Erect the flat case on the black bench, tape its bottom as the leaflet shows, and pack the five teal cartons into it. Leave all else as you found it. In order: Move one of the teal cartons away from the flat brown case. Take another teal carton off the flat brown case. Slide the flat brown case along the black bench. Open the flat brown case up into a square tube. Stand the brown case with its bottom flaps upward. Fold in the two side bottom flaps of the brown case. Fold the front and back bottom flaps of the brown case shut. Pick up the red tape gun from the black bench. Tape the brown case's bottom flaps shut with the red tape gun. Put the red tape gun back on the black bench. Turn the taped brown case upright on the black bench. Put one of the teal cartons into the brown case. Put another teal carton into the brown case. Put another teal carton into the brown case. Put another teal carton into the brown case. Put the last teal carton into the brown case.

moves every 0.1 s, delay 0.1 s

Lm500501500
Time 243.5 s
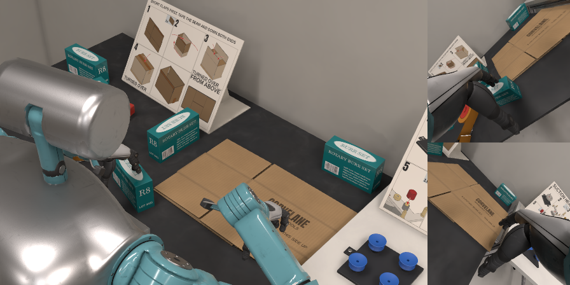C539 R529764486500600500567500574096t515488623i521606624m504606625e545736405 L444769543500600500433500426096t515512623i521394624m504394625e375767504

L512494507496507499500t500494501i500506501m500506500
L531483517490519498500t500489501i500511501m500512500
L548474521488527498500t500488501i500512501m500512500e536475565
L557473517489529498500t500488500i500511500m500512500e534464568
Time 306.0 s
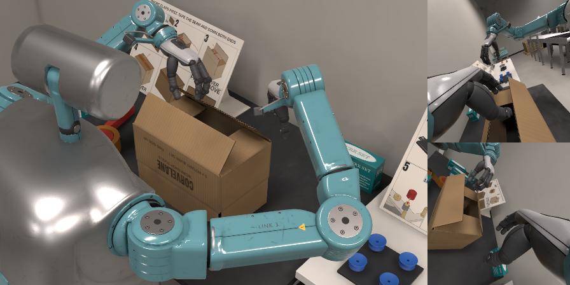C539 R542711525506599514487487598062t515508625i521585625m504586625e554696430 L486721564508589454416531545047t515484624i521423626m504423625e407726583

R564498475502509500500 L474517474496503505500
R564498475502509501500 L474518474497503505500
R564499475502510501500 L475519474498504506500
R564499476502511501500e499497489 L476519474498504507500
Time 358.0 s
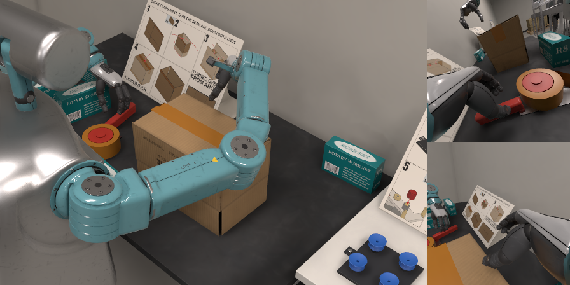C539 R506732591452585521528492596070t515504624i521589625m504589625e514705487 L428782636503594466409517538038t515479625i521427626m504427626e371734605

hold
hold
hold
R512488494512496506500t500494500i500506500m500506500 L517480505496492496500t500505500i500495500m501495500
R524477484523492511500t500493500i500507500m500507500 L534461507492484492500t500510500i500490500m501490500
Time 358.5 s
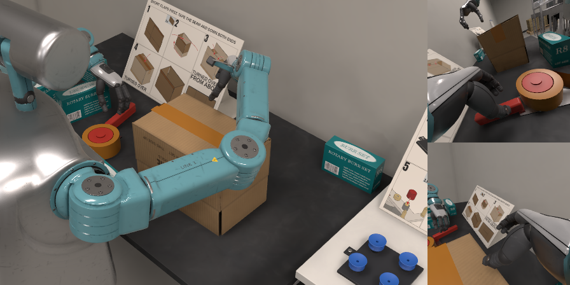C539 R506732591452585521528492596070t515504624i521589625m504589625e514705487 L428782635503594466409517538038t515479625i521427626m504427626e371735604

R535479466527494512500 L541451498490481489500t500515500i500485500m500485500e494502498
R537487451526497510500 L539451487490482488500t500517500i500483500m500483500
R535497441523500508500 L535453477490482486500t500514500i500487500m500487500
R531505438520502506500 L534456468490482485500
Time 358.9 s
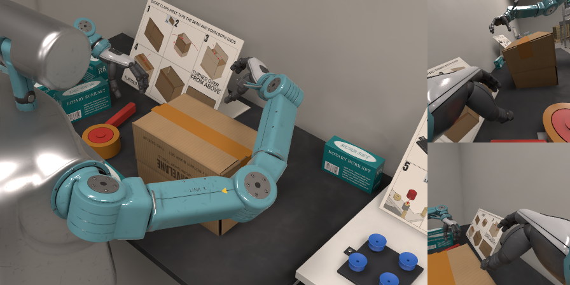C539 R517724579439566544523462590083t515498624i521596625m504596625e519719472 L444764634525587457406532512067t515494625i521411626m504412626e369735604

R527514437517504505500e494538440 L532462459488482482500
R522521437516507504500e487536440 L528468453487481479500
R516530439515511502500 L520480449487481477500
R510537443514514501500 L511492447487481476500
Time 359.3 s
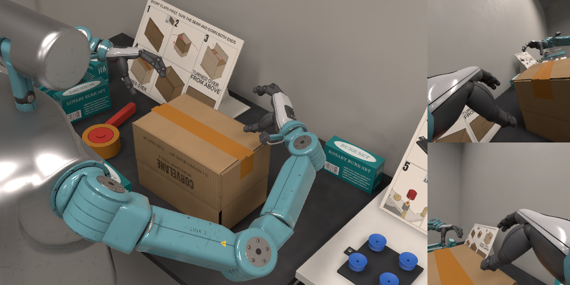C539 R528728554439548563532442575084t515497624i521596625m504596625e516735447 L459747618556570455418553481083t515502625i521404626m504405626e359746594

R500548453513517501500 L500510450486481474500
R492552465512519501500 L493522457487482475500
R492536480507513501500 L493519474492488485500
R497514492503505500500
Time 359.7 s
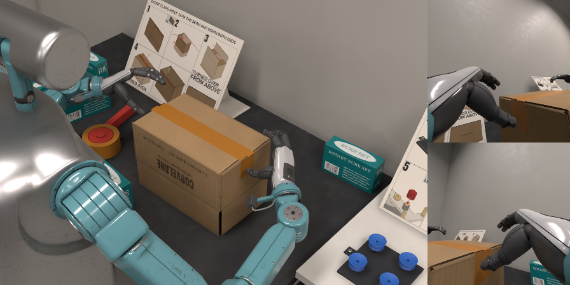C539 R529748534458532585549429551084t515497624i521596625m504596625e493756426 L461748596588534465452571448083t515502625i521404626m504405626e354767556

hold
R500502501 L501502500500500500500
hold
hold
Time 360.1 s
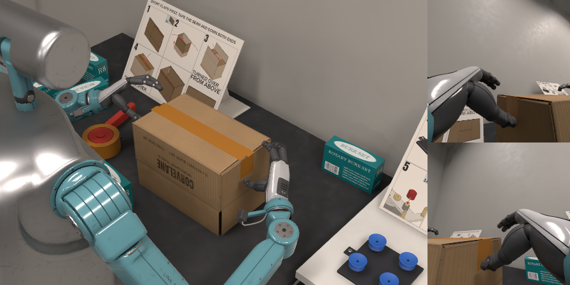C539 R529749533460531586550428549084t515497624i521596625m504596625e492757427 L461749596589532467455571447083t515502625i521404626m504405626e354767555

hold
hold
R500505500e490515510 L500506500e506508495
R500514500e479533521 L500514500e511518491
R500521501e476541526 L500520501499500500500e512525491
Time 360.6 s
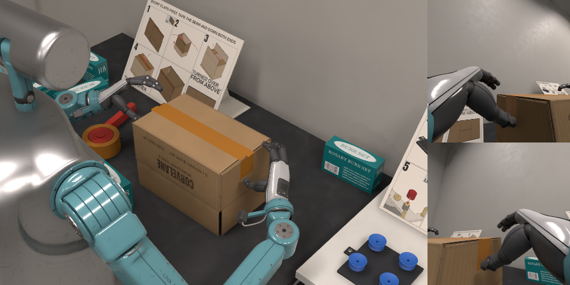C539 R529750533460531586549428549084t515497624i521596625m504596625e491759428 L461750596589532467455572447083t515502625i521404626m504405626e355768554

R501520500e481536524 L500518501e510523493
R500513500e485526520 L500512500e507517495
R499504499e489513515 Le505508496
Re494504508
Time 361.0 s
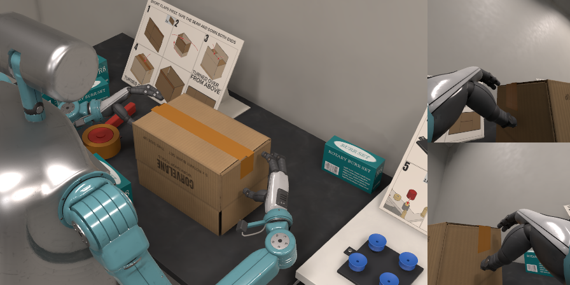C539 R529758533460531586550429549084t515497624i521596625m504596625e482774440 L461758596589532467455571446083t515502625i521404626m504405626e360778550

R500499500
hold
hold
R496512504 L504511497501500499500e497499500
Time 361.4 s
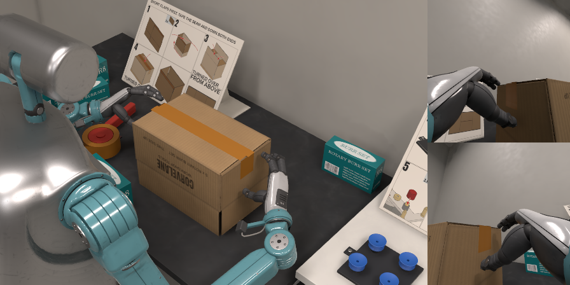C539 R529757533460531586550428549084t515497624i521596625m504596625e481774440 L461757596589532467455571446083t515502625i521404626m504405626e360777550

R491522508 L508521494e499500497
R489518510 L510517492e501501497
R490506509 L510506492e500500499
R494501505499501500500 L506501495
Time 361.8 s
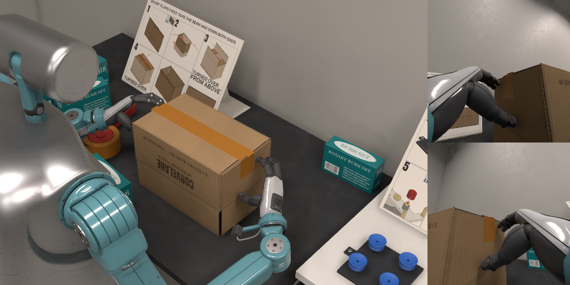C539 R526763536460531586550428549084t515497624i521597625m504596625e478776443 L464763593589531467455572447083t514503625i521404626m504405626e360777550

R495498504499499501500 L504499496499501501500
R498487506496497506500 L505488499494502503500
R500475508493496511500t503500500i502497501 L507475502488503505500t503496501i500503501m500501500
R500473507490495515500t504500500i503497501 L506472502483504507500t504492501i501506501m500503500
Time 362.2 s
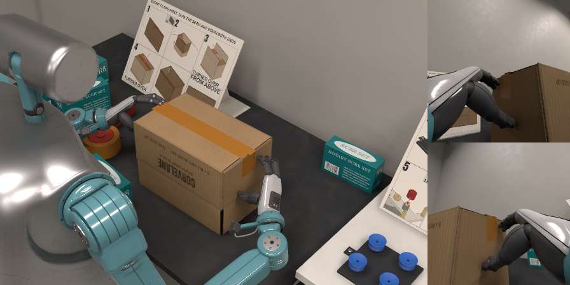C539 R526761537459532585552432551084t512497624i519597625m504596625e479775442 L464761593588532465453569445083t511502624i520404626m504405626e358776553

R499477507489494518500t505501500 L505477502480505509500t504489502i501506501
R499482507489494520500 L505482502478505509500t504488502i501507501m500503500
R499486508488495521500t505501500i503497500 L506485502477505509500t504491501
R498490509488496521500t506501501i503496500 L505489503477504509500t505494501i501505501m500500499
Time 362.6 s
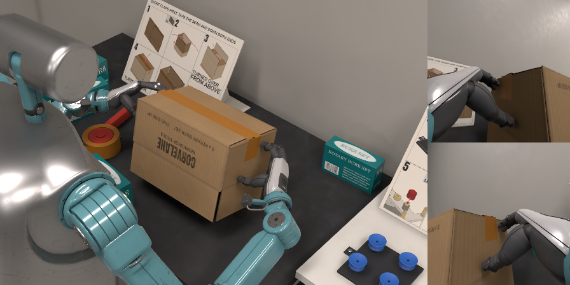C539 R527751539446532578563454563085t513497624i521597625m504596625e491769438 L466752595581532451442546433078t511499625i520405626m504407626e352769570

R497493509489496522500 L505492503478503509500t505496500i501504500
R497497509489497522500t506502501 L505496503478502509500t505498500i501502500m500498500
R497501510489498522500t505503501i501497501 L505500503477501508500t505499500i501501500
R496505510489499521500i500497501 L504505503477501508500t504499500i501500500m500498500
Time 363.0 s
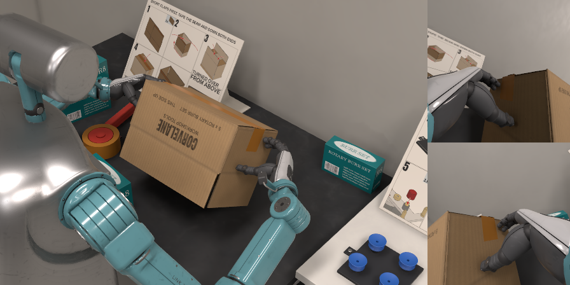C539 R528748541433524570569486571085t515496624i523596625m504596625e499764438 L466748597575525439434515426077t511499625i520407626m504407625e353764579

R495508510489499521500t505504501 L504508503477500508500t504500501i501499500
R495513510488500522500i499497501 L504513504477499509500t504501500
R495517511488501522500t504505501 L504516504477499509500i501498500m500499500
R495519511488503521500t503505501i499496501 L503518504478498509500e505502500
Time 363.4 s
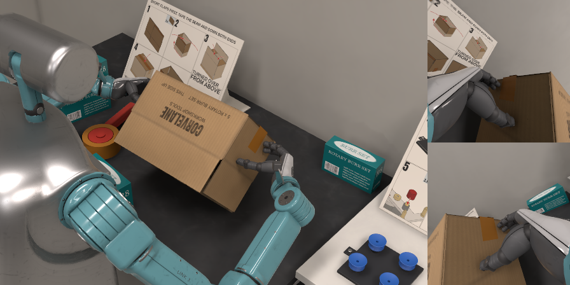C539 R528752544427511567567523570085t517496624i522596625m504596625e503761440 L467752601572511431434478428079t512500624i520407626m504405625e355763583

R494520510488503521500 L502520504478497510500t502501500
R494522510488504521500t501505501 L502522503478496510500
R494522510488505521500m500499501 L502522504479495510500
R494520510487505520500t500504500i500502499 L502520504479495511500
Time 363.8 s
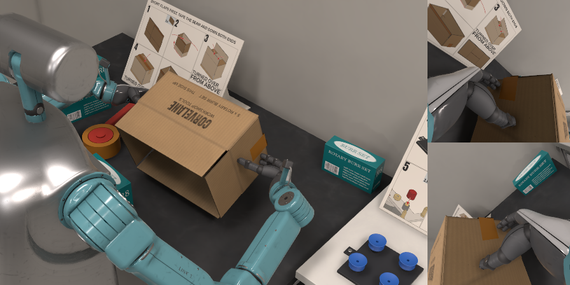C539 R528759546428502569560549562083t517497625i522593626m504597625e503761441 L467759603573501432441451436080t514500624i520406626m504405625e355763583

R494515510486506519500m500498501 L502516504480495512500
R494508510485506519500t499503500i500501499 L502508504480495513500
R493501510485505518500t498507501i499497501m500495501 L501501504480495514500t501501500
R493495511484504518500t499505501i499498501m500496500 L501495503481496515500
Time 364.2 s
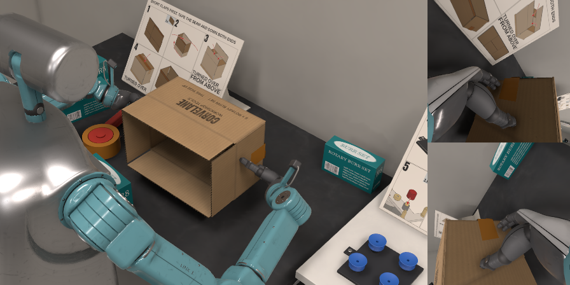C539 R528765549434495575547575546083t517499624i522594625m504598625e504760443 L466765607578495438456426450081t514501624i521405626m504405625e356761586

R493493511484504517500t499503500 L501493503481496515500
R493493511483505517500t499502500i500501500m500497500 L502492503481496515500
R493494510483505517500t499502500 L502494503482495515500
R492496510483505516500t499501500i500502499 L502495503482495516500
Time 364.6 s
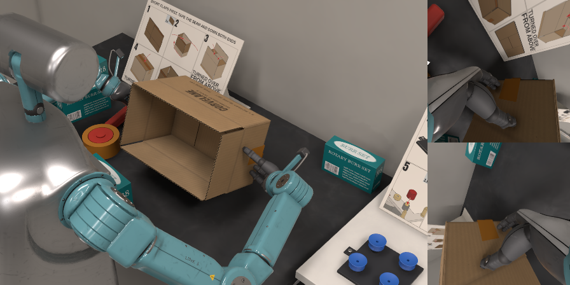C539 R527763553441497581525595521081t516499624i521593626m504597625e510754449 L466763611583497445479406473081t515501624i521405626m505405625e359754594

R492498510482504516500 L501498503482496517500
R492501510482504516500 L501501502482496517500
R492502510482504516500t498501500m500499500 L501503502483496517500
R492504509482505515500 L501504501484496517500
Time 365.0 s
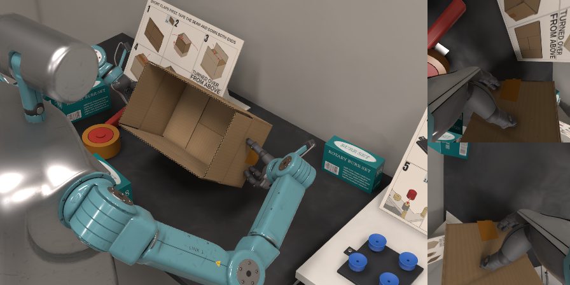C539 R526763555446503584505600499082t517498624i521594625m504597625e513751454 L465763613586503450500400495081t515501624i521405626m505406625e362751599

R492505509482504515500t498500500i500501500 L502505501484496517500
R492507508481504515500m500499501 L502508501484496518500
R492509508481504514500 L502509501484496518500
R492511508481504514500 L502511500484496518500e520492509
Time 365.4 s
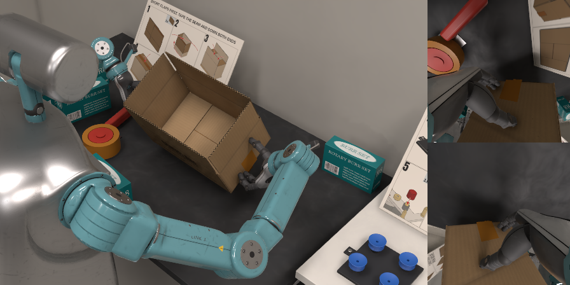C539 R525767557450515585478593471083t518498624i521595625m504597625e514745465 L464766616587514454527406521081t516501624i521405626m505406625e371747603

R492512507481503514500 L502513499484497518500
R490513507481503513500 L500514498485497519500
R490513506483503512500 L499513497487497517500
R491508505489501508500 L500508496492499511500
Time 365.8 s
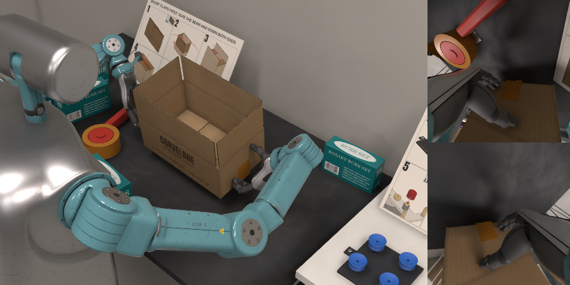C539 R524773558451528582459576450082t519499624i521595625m505597625e514740475 L462773617584527454548423542081t517501624i521405626m505406625e378744606

R493502504496500503500
hold
L504500496500500500500
hold
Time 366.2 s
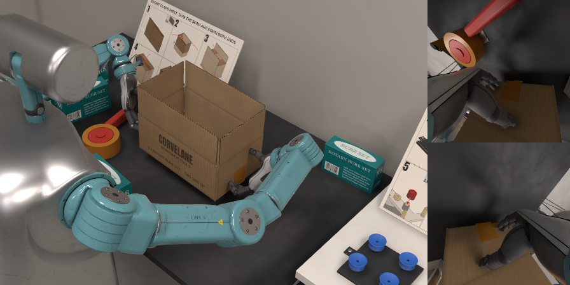C539 R523775558450531581455571445082t519499624i521595625m505597625e514740476 L462774617583530453552428546081t517501624i521405626m505406625e379744606

hold
R501510496 L510511488
R505521489 L514521480
R504522491 L513522482
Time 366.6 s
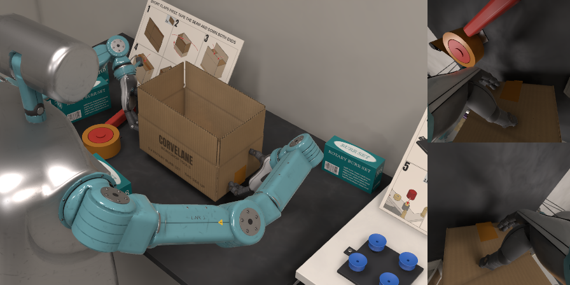C539 R524778556450531581455571445082t519498624i521595625m505597625e514741475 L463777615583530453552428546081t517501624i521405626m505406625e380746604

R499516499 L507516491
R495508504t496499500m499500500 L504509496t498501500i501499500m499498501
Rt496498500i500502500m499501500 Lt498502500i501498500m499497501
R496500504t497498500 Lt498503500i500497500
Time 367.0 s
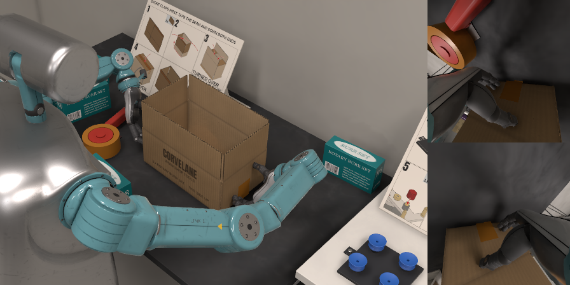C539 R525783553450531581455571445083t518498624i521595625m505596625e513742474 L464783612583530453552428546081t517501625i521405626m505405625e380748603

Lm499497500
Rt496498500m499503501 Lt497504499m498497500
R496499504t495497500 Lt496504499m498497500
R500499501 L501499500m498497500
R503498498t495497499m498503501 L497499503t495503499
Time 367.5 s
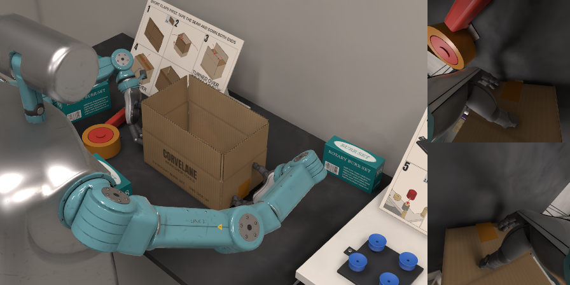C539 R525784553450531581455571446085t518497625i521598625m505596625e513742474 L464783612583530453552428546086t518503625i521402626m505403625e380748603

R507499494t496498499 L493499507
R509499491t500502501i500498501m500499500 L491499509t499500500m500500501
R506500494t502507502i500495501m501497500 L494500506t501499500m501501500
Rt502500500i501500500m501502499 Lt502499501
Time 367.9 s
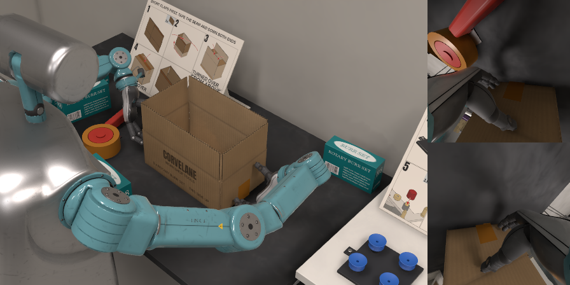C539 R528783551450530581455571446087t513495625i521597626m504599626e514741474 L462783615583530453552428546089t513506624i521402626m503401625e379747604

R501500500t501504500i500498500m500501499 L499500500
Rt501509501i500495501m500498500 Lt501499500
Rt501514501i500491501m500495500
Rt500495499i500504499m500499500 L500492506504505504500t500496500i500503499m500505500
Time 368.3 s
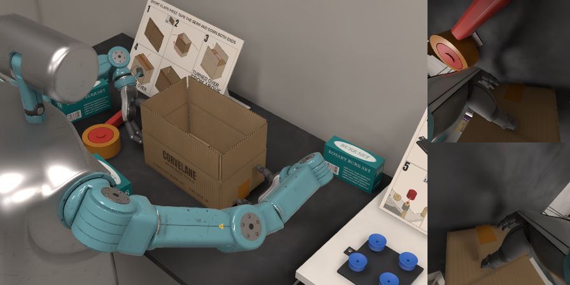C539 R528783551450530581455571446080t515501626i521593626m504599625e514741474 L461783615583530453552428546088t515505624i521402626m504402625e379747604

L501478515513513510500t500495500
L496466524519519514500t500494500i500503499m500506500e526458521
L485463531522521515500t500498500i500502500m500501500e518448522
L472464536522521515500t500493501i500506501m500503500e506447519
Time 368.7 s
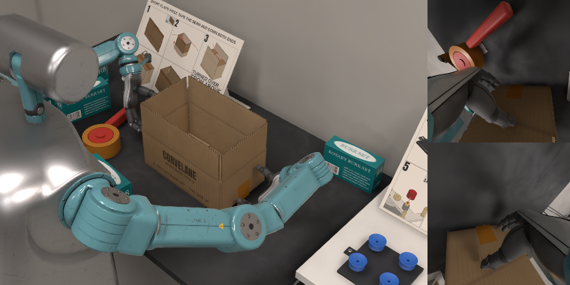C539 R528783551450530581455571446085t515497625i521597625m504597625e514741474 L460776620570547447566429525078t515499624i521405625m504407625e386738609

L462467538522520514500t500499500i500504500m500502500e494451515
L456472539522519513500t500494500i500504500e484454512
L452476537521519512500t500489500i500507500m500504500e476459508
L448483535521519511500t500502500i500499500m499500500e469471504
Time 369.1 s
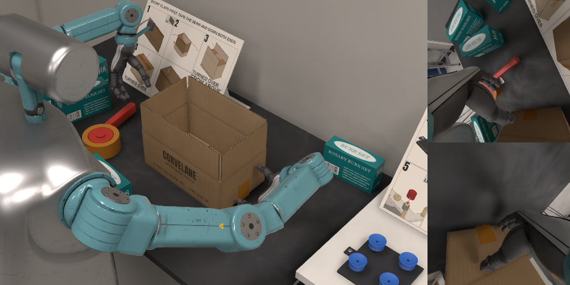C539 R528783551450530581455571446086t515496625i521597625m504597625e514741474 L445763637543576450580443482070t515495625i521411625m504410625e385717616

L445488533521520511500m500499500
L445495529522520511500
L447504524523521510500
L452516515524521510500
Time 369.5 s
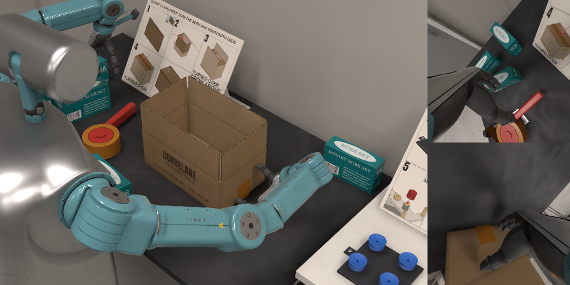C539 R528783551450530581455571446086t515496625i521597625m504597625e514740474 L421758652517593468576467445071t515496625i521410625m504410625e369708616

L459527505524522509500
L473525499518518506500
L488513498509509503500
hold
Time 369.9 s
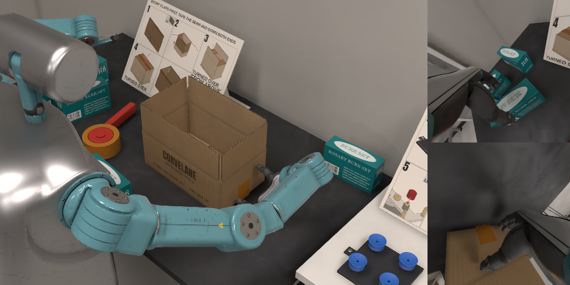C539 R528783551450530581455571446086t515496625i521597625m504597625e514740474 L403768656500600499556499417072t515497625i521410625m504409625e349709611

L501501500
hold
L500502500
L499514501
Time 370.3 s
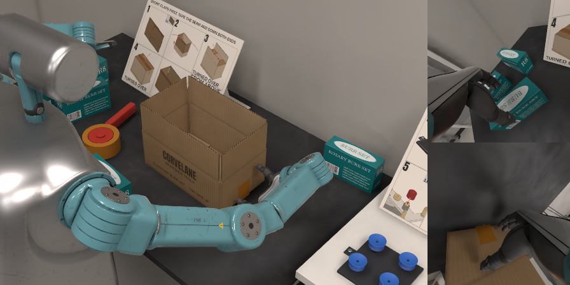C539 R528783551450530581455571446086t515496625i521597625m504597625e514740474 L403768657500600500556500417072t515497625i521410625m504409625e349709611

L499526502
L499529502500500499500
L500523501
L500513500
